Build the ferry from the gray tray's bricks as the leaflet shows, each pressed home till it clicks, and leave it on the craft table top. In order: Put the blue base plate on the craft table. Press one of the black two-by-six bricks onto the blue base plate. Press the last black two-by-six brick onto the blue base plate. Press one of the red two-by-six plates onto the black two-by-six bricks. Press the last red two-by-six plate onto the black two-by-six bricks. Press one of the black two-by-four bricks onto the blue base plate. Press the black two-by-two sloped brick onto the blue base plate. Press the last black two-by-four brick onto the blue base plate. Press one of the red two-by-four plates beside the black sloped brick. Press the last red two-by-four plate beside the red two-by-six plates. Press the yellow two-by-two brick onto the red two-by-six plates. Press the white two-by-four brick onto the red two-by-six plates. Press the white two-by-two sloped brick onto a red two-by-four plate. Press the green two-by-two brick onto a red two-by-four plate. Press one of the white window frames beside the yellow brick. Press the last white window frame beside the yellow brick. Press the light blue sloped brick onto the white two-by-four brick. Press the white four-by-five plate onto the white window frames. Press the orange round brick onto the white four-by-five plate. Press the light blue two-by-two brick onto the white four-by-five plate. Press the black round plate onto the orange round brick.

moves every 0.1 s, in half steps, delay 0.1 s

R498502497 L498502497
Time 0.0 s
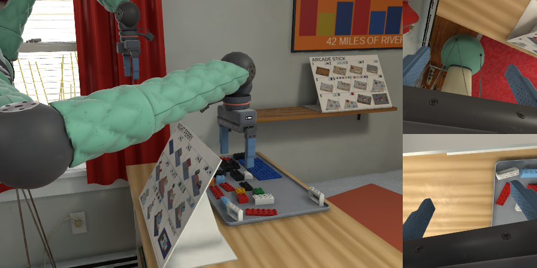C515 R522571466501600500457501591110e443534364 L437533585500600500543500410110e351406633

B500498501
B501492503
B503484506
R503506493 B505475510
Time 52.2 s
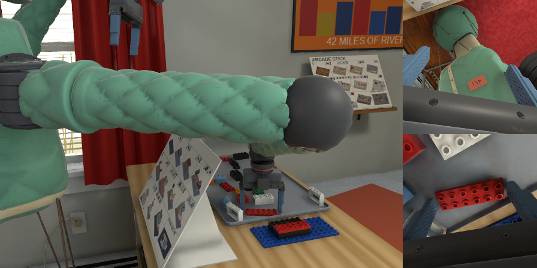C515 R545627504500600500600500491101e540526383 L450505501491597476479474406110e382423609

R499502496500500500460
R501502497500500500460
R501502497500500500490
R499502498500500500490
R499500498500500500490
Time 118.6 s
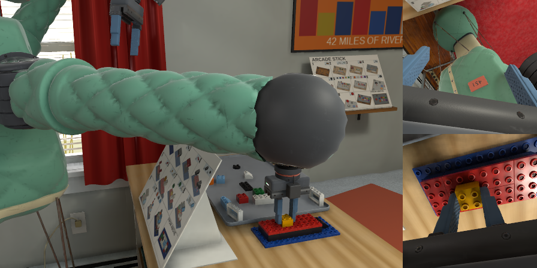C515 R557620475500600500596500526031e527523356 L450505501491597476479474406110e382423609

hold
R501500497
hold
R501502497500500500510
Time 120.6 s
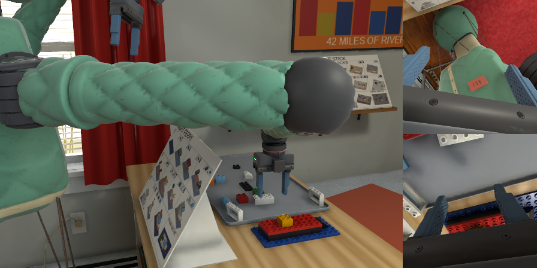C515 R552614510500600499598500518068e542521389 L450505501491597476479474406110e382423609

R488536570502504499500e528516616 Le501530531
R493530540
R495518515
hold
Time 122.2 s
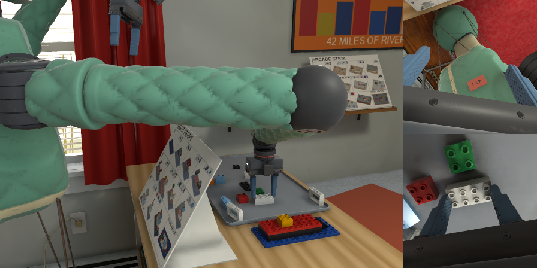C515 R550623523500600500599500516057e545524401 L450505501491597476479474406110e382423609

R499470496
R500462493500502500500
R505462485500512500500
R512466471500524500500
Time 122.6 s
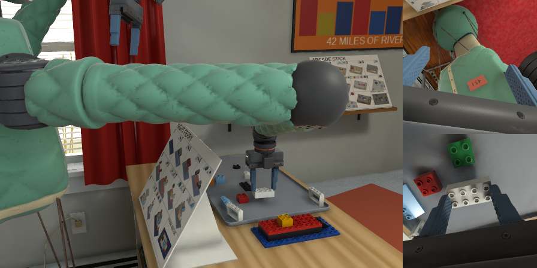C515 R550616522500600500599500512057e544521399 L450505501491597476479474406110e382423609

R520474451500544500500e497490485
R527478435501560502500e494492476 Le501526531
R528482426500566500500e491496468
R529488424500566500500e490504471
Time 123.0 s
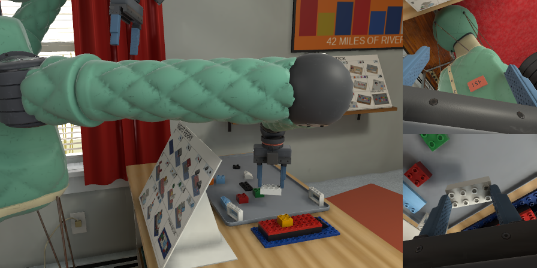C515 R555611510500600500596500473057e541519386 L450506501491597476479474406110e382424609

R530486425500566500500
R530492425500568500500
R529496424498568501500
R529498424498568501500
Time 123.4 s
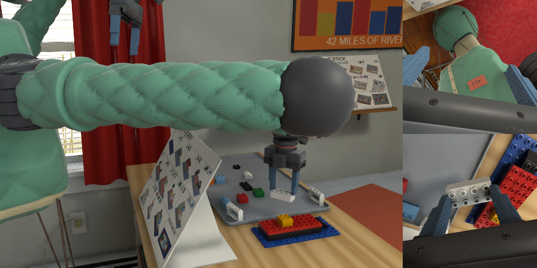C515 R561608495499600500572500430057e535519372 L450505501491597476479474406110e382424609

R530500425499568498500e490500478
R528504429499562498500e493500486
R523508444500550500500e500502500
R514516460500534500500
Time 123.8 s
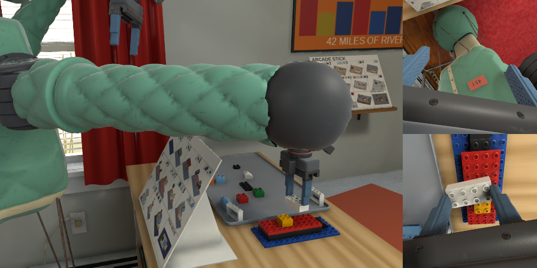C515 R567609481500600500534500406057e530520361 L450505501491597476479474406110e382423609

R507526481500516500500
R502536492
R501524497
R499510496
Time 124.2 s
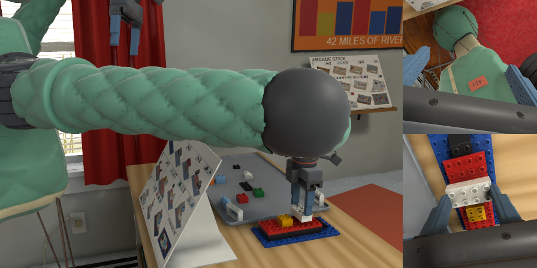C515 R568614479499600500527500404057e529522360 L450505501491597476479474406110e382423609

hold
hold
R501506497
R501512497
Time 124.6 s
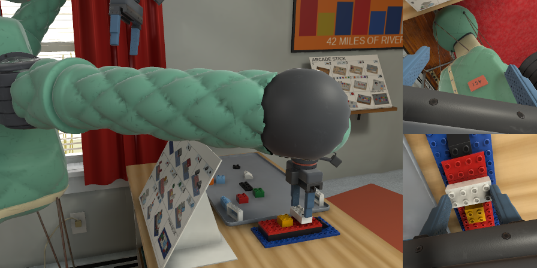C515 R568614479500600500527500404057e529522360 L450505501491597476479474406110e382423609

R499514498
R499510498
R499512496
R499516496
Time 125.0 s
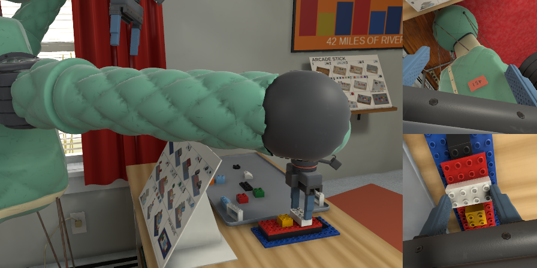C515 R568616479500600500527500404057e530522360 L450505501491597476479474406110e382423609

R499522496
R499528496
R499530496500500500500
R499522496
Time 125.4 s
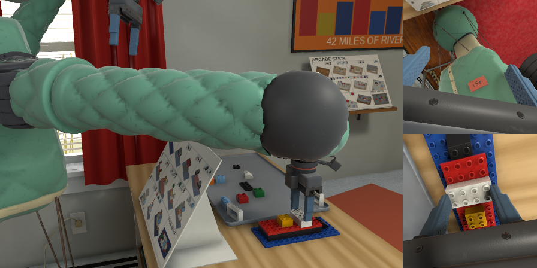C515 R568617479500600500527500404057e530523361 L450505501491597476479474406110e383423609

R499512496
R499502496
R499500496
hold
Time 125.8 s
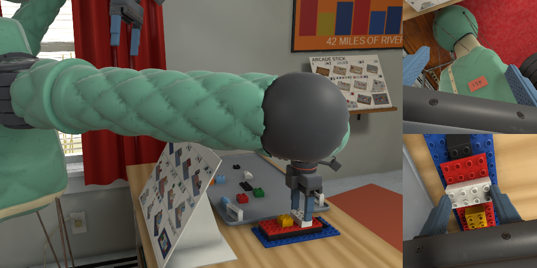C515 R568617479500600500527500404057e530523361 L451505501491597476479474406110e383423609

hold
hold
hold
hold
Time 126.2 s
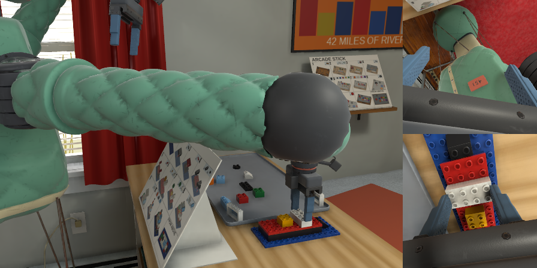C515 R568617479500600500527500404057e529523360 L450505501491597476479474406110e382423609

R499500498500500500510
R499500498500500500509
hold
R499502496
R499500496
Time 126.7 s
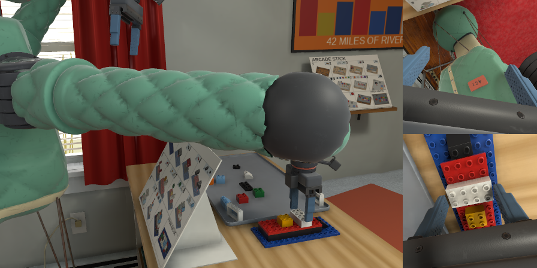C515 R568617479500600500527500404067e530523360 L450505501491597476479474406110e382423609

R499492496
R499482498500500500476
R495478515500502500500e526488547 Le501526528
R491482537500504500500e535490565
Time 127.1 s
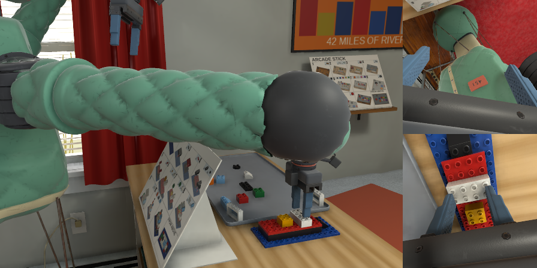C515 R568614479500600500527500404042e529522360 L450505501491597476479474406110e382423609

R484488570500506500500e548492595
R475496597500508500500e556494619
R472496614500508500500e558496636
R470496618500508500500e553498640
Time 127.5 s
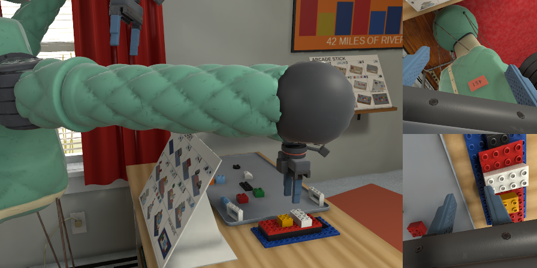C515 R563611499500600500521500402042e538520377 L450505501491597476479474406110e382423609

R469500613500508500500e547502641
R471502612502510499500e541504643 Le504524528
R469502613502510499500e535508649
R472506614500508500500e529512651 Le501532531
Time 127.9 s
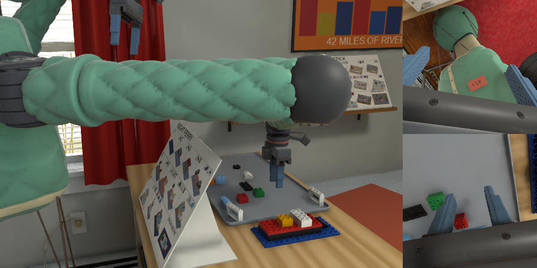C515 R557612524500600499514499401042e545519400 L450505501491597476479474406110e383423609

R472506614501508502500e521510653
R470510615503510501500
R470508615502510499500
R470512611502508499500
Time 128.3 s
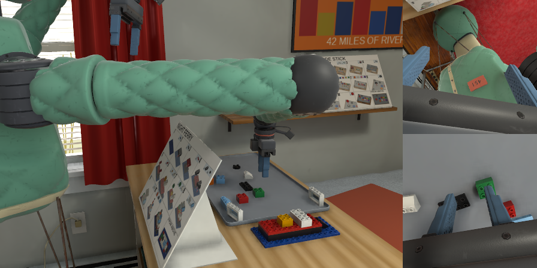C515 R551613549500600500508500400042e548520424 L450505501491597476479474406110e382423609

R472514604502508499500
R478514591502508499500e491522635
R482518571500506500500
R484518556500504500500
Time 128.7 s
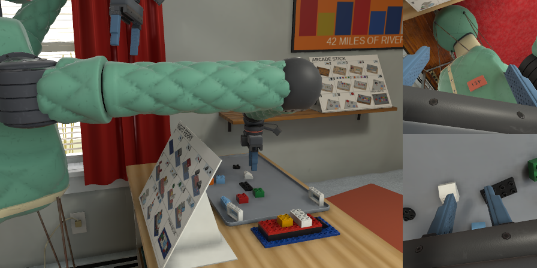C515 R546616570500600499502499400042e547523445 L450505501491597476479474406110e383423608

R487522539
R494526523502502499500
R498518508
hold
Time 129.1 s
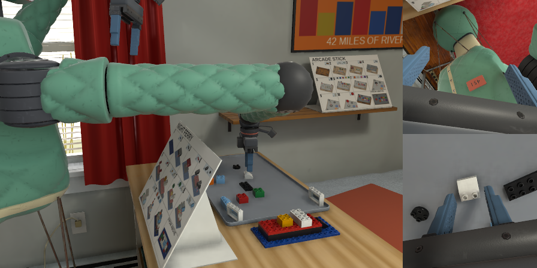C515 R545621576500600499501499400042e546525451 L450505501491597476479474406110e383422608

hold
hold
R499516498
R499530498
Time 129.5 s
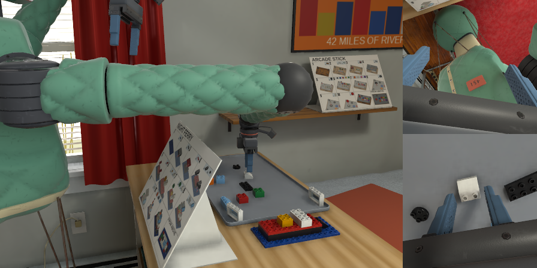C515 R544621576500600500501500400042e546526452 L450505501491597476479474406110e383422608

R499534498
R500524500
R500514500
R501508497502500499460
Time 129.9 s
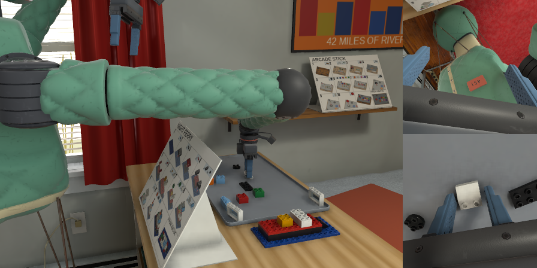C515 R544627576500600500501500400042e545529453 L450505501491597476479474406110e383423608

R499504496502500499460
R498500494500500500460
R499498496500500500469
R499498496
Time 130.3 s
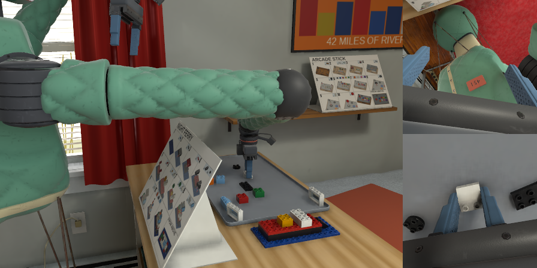C515 R544627576500600500501500400031e546529452 L450505501491597476479474406110e383422608

R501490497
R501478494
R506470480
R515466457500498500500
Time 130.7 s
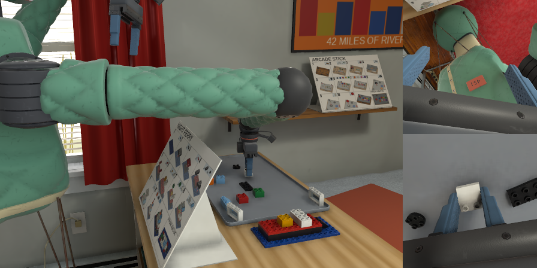C515 R544624575500600500501500400031e546528452 L450505501491597476479474406110e383423608

R526470423500494500500
R534474394500492500500e508490442
R538478379500492500500e506492429
R538478379498490501500e502498430
